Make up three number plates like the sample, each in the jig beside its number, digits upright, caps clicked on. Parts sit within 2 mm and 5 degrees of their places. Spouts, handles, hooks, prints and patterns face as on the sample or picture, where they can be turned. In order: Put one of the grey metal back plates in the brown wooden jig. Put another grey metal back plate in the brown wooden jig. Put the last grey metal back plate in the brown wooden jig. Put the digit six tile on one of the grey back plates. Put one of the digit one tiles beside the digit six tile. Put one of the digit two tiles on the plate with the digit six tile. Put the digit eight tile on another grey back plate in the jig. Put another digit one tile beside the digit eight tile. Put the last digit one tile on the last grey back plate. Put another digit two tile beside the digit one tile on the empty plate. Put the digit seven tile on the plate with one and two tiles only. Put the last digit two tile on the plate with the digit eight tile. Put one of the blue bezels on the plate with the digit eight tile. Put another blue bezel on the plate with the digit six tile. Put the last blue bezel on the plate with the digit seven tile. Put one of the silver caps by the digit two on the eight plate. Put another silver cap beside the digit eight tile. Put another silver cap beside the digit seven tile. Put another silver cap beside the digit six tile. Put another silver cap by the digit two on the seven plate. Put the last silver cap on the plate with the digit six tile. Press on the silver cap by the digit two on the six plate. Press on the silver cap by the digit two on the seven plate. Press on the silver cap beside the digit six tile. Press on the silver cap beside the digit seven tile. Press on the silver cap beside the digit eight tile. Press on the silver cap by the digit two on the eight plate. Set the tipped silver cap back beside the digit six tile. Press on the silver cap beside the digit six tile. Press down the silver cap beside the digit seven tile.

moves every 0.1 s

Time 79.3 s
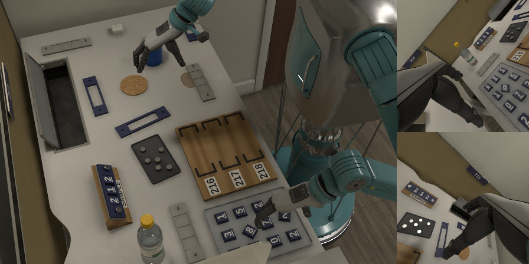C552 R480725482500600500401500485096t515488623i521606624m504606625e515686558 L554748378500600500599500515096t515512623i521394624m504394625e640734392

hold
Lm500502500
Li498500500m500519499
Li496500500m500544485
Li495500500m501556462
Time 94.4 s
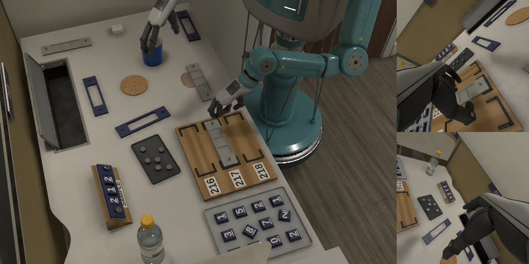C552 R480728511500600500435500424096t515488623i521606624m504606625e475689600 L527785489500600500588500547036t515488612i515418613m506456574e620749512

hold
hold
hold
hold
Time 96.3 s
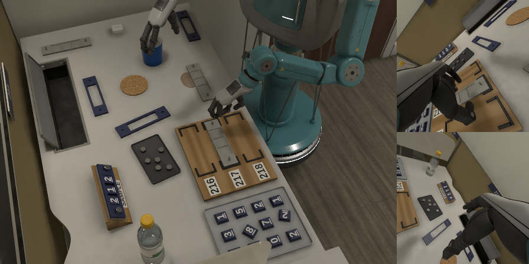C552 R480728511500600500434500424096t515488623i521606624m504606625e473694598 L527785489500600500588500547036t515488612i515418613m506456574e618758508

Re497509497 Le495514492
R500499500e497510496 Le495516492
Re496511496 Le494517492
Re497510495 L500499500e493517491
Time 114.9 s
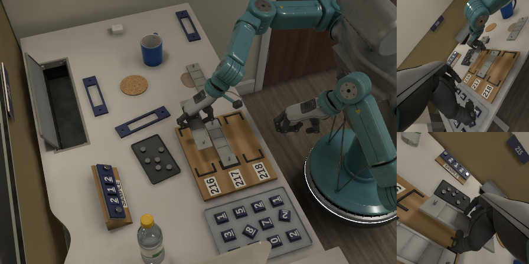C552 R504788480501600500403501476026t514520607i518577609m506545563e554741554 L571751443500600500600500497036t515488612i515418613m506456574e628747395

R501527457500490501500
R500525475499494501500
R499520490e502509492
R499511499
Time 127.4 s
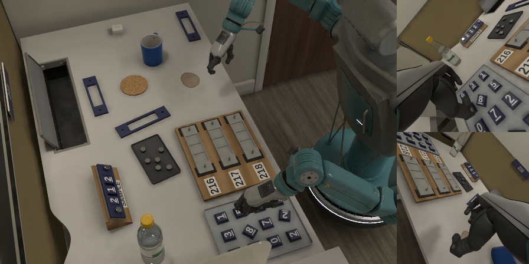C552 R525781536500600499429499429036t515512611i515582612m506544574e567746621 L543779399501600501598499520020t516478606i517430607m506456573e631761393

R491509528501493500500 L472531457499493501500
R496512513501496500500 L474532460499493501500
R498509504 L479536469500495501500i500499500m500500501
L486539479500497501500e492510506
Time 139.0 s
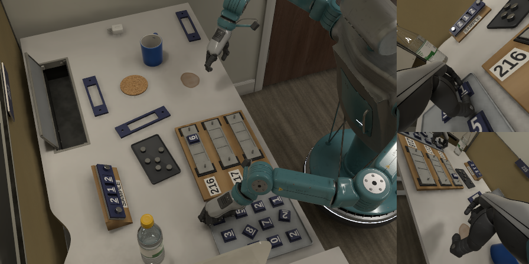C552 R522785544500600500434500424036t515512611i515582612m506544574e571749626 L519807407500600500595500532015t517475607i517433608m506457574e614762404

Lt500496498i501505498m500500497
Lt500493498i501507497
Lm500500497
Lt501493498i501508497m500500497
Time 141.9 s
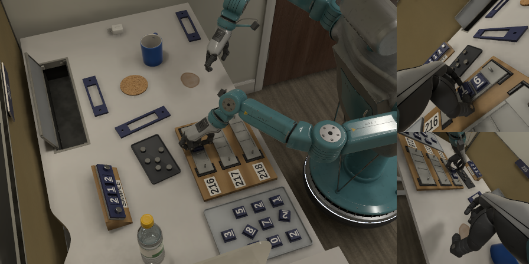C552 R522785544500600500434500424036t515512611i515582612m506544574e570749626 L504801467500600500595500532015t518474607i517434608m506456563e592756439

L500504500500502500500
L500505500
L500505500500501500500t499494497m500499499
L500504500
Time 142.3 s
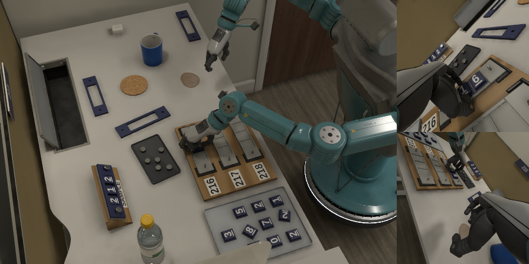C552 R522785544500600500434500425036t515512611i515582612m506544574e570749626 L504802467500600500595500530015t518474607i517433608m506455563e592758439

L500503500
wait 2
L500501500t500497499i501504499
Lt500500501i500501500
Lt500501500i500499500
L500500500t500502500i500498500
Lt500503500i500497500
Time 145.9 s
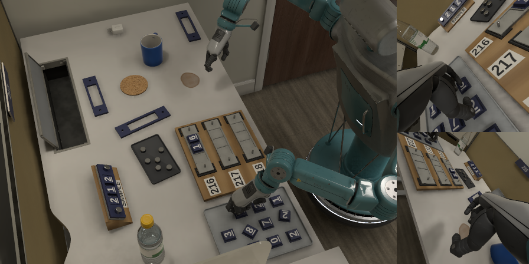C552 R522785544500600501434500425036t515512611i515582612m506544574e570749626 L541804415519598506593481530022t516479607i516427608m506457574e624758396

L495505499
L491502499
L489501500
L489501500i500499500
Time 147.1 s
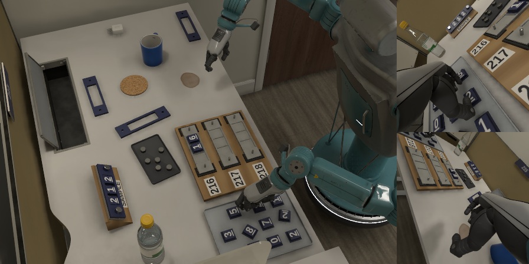C552 R522785544500600500434500424036t515512611i515582612m506544574e570749626 L547803416502600500595498531022t516479607i517427608m506457574e634759391

L512503503499500504500
hold
hold
hold
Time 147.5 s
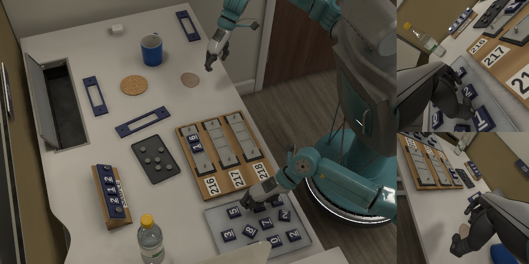C552 R522785544500600500434500425036t515512611i515582612m506544574e570749626 L549803417500600500595500531022t516479607i517427608m506457574e638760390

L499504500
L499508500501500500500
L499508500
L499505499
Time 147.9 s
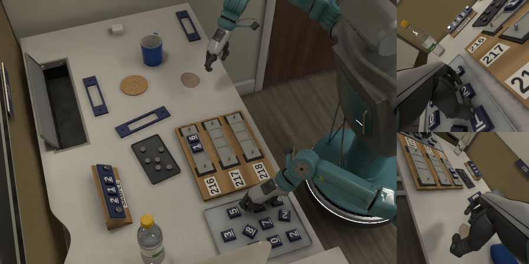C552 R522785544500600500434500424036t515512611i515582612m506544574e570749626 L549806417500600501595500531022t516479607i517427608m506457574e638761390

L497503499
L495503498
L494503498
L495502498
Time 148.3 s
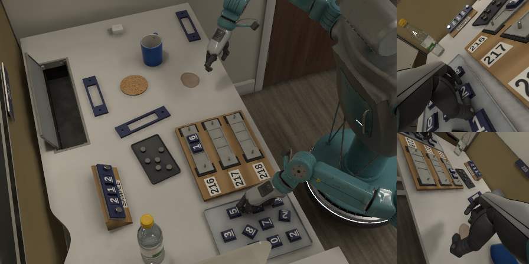C552 R522785544500600500434500424036t515512611i515582612m506544574e570749626 L547807416500600501595500531022t516479607i517427608m506457574e636761390

L497502499
hold
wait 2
Lt501495499i501505500
hold
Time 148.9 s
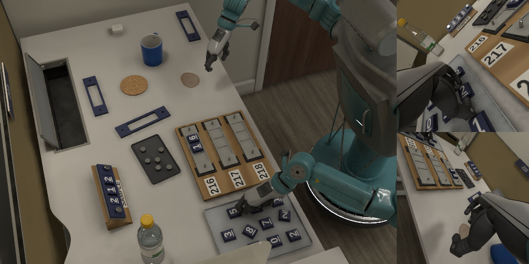C552 R522785544500600500434500424036t515512611i515582612m506544574e570749626 L546807416500600501595500531021t517478607i517428608m506457574e636762391

Lt501495500
Li500505500
Lt500502500i499500500
Lt499501499i500503499
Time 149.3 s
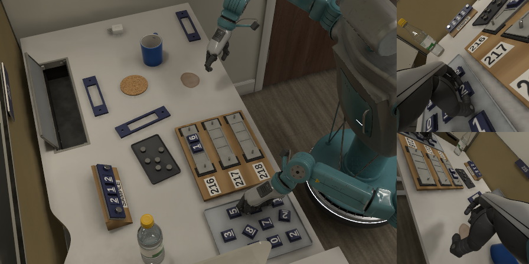C552 R522785544500600500434500424036t515512611i515582612m506544574e570749626 L546807416500600501595500531015t517475607i517433608m506457574e636762391

Lt500497498i501504498m500500497
Lt500495498i501506497
Lm500500497
Lt500493499i501507498m500500497
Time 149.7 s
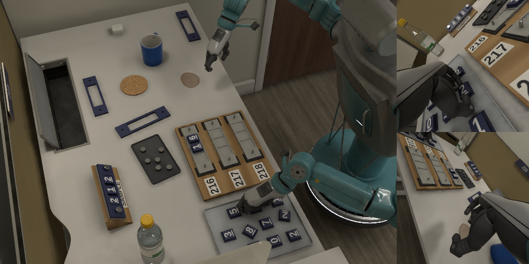C552 R522785544500600500434500425036t515512611i515582612m506544574e570749626 L546807416500600501595500531015t517475606i517434607m506457571e636762391

Lm500500497
Lt500494498i501508498m500500497
L500497500m500500497
L500490500
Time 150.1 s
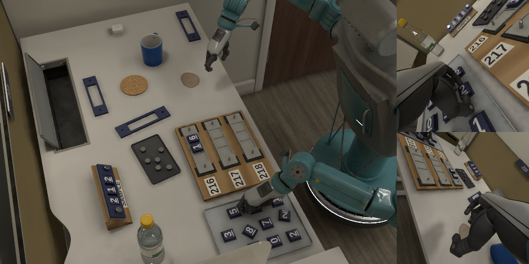C552 R522785544500600500434500425036t515512611i515582612m506544574e570749626 L546807416500600501595500531014t517474607i517434608m506457567e636761391

L498478502m500500497
L495465506
L487462515e481482509
L476466526m500499498e468481517
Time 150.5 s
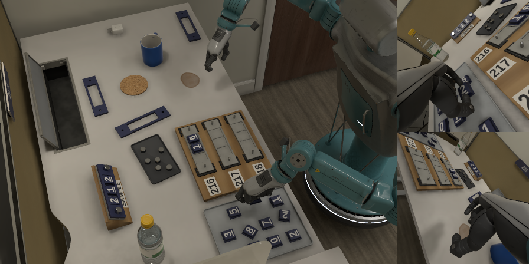C552 R522785544500600500434500424036t515512611i515582612m506544574e570749626 L544794419500600501595500531014t517474607i517434608m506457564e632756392

L467477535
L462490541500499500500
L460497543
L460500543
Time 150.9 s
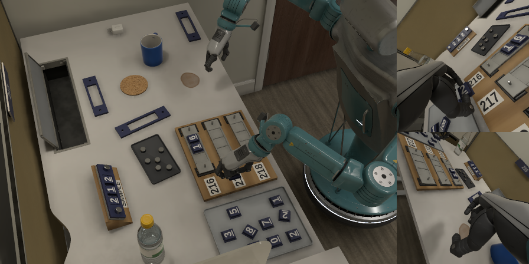C552 R522785544500600501434500425036t515512611i515582612m506544574e571749625 L528788435501600501595499532015t517474607i517434608m506456563e613753405

L461501543499499501500e462495542
L461504543e465495546
L464511539
L472524530
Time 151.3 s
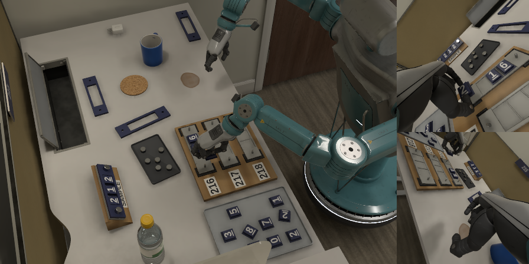C552 R522785544500600501434500425036t515512611i515582612m506544574e570749625 L512790453501600500595499532015t517474607i517434608m506455563e598752424

L482530519
L492526508
L498516502
L500507499
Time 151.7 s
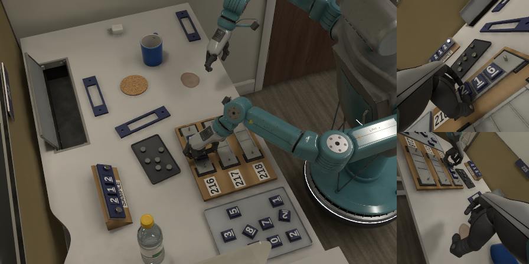C552 R522785544500600500434500424036t515512611i515582612m506544574e570749625 L507800458500600500595500532015t517474607i517434608m506456563e595757431

L500502499
hold
hold
L500502500
L500503500
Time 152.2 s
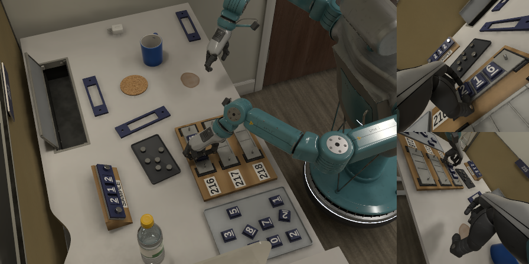C552 R522785544500600500434500424036t515512611i515582612m506544574e570749626 L507801458500600500595500532015t517474607i517434608m506455563e595757430

L500505500500499500500
L500505500
L500504500
L500503500
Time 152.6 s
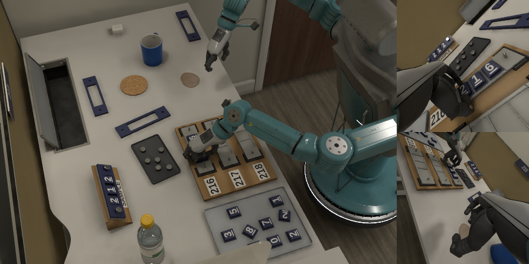C552 R522785544500600500434500425036t515512611i515582612m506544574e570749626 L507803458500600500594500533015t517474607i517434608m506455563e595758431

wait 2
L500501500t500496498i501506497
L500500500t500498499i500502499
Lt500501500i500499500
Lt500502500i500499500
L500499500t500503500i500498500
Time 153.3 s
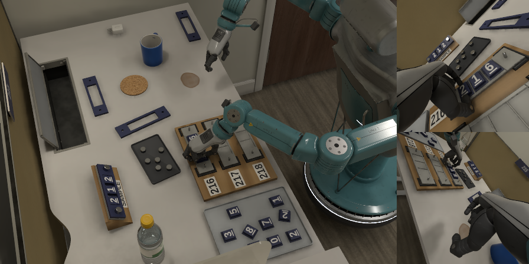C552 R522785544500600500434500424036t515512611i515582612m506544574e570749626 L507803458500600500594500533016t517475606i517432608m506455563e595758431

L500497500t500503500i500498500
L500490500t499504500i499496500
L501483498500501500500t499502500i499496500m500501504
L507476486500506500500t500501500m500500506e508487483
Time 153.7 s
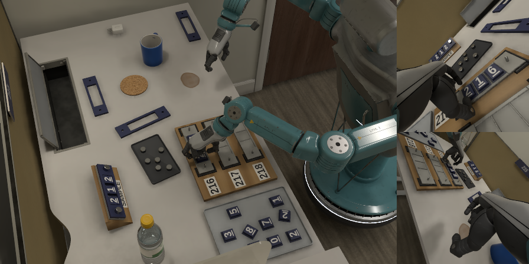C552 R522785544500600500434500424036t515512611i515582612m506544574e570749626 L508798457500600500595500532022t516479606i516428608m506456565e595757430

L515474471500512500500i500499499m500500507e518487466
L523482457500518499500m500500506e528495454
L528491450500522499500m500500505e535503451
L530498446501523500500m500500504e539507453
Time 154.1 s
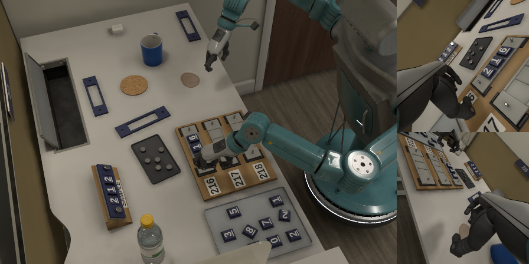C552 R522785544500600500434500424036t515512611i515582612m506544574e571749626 L516791442500600500600500509022t517479606i517428607m506456572e606754413

L531499445501523500500
L531500445500523499500
L530501445500523499500
L530502445500523500500
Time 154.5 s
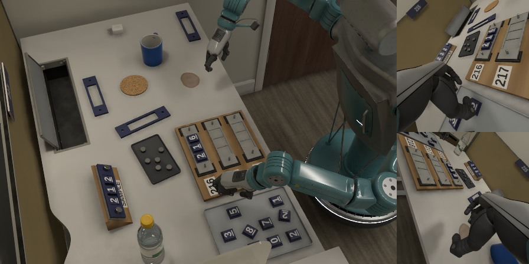C552 R522785544500600500434500424036t515512611i515582612m506544574e571749626 L531791415500600500596500472022t517479606i517428607m506456574e621758398

L529505446500523500500
L525516454499520500500
L519526466499516500500
L511528481499509499500
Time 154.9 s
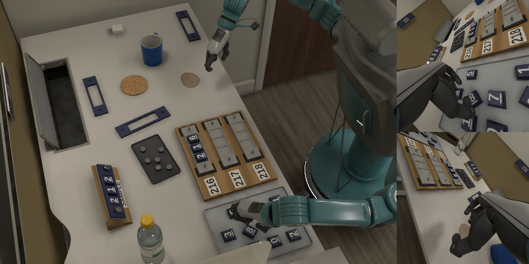C552 R522785544500600500434500425036t515512611i515582612m506544574e571749626 L541799398500600500585500448022t517479606i517428607m506456574e628762394

L504522493e502505499
L500512499
L500503500500500500500
L500500500
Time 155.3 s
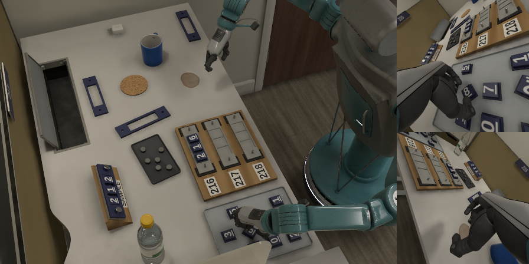C552 R522785544500600500434500424036t515512611i515582612m506544574e570749626 L541803397500600500585500447022t517479606i517428607m506456574e629764394

L500500500
hold
L500503500
L499506500
L499508500
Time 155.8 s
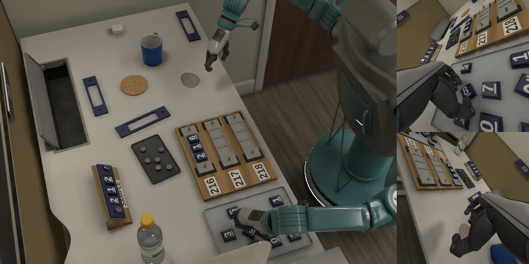C552 R522785544500600500434500424036t515512611i515582612m506544574e570749626 L541804397500600500585500447022t517479606i517428607m506456574e629764394

L500508500
L501507500
L500505500
hold
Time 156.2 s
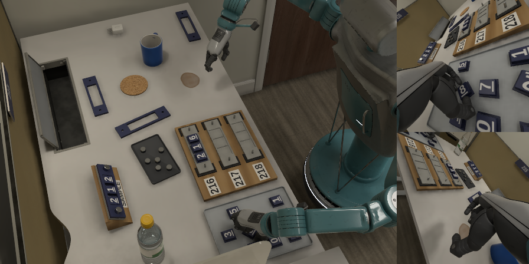C552 R522785544500600500434500424036t515512611i515582612m506544574e570749626 L541807397500600500585500447022t517479606i517428607m506456574e629766394

hold
L500500500
hold
Lt500497500i500503500
Lt500495500i500505500
hold
Li500505500
Li500505500
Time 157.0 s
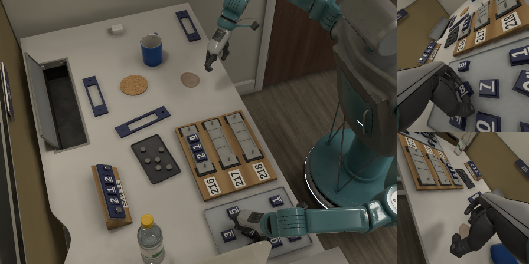C552 R522785544500600500434500424036t515512611i515582612m506544574e570749626 L541807397500600500585500447016t517475607i517432608m506456574e629766394

Lt500501499i500502499
Lt501498498i501503498m500500497
Lt501494498i501505497
Lm500500497
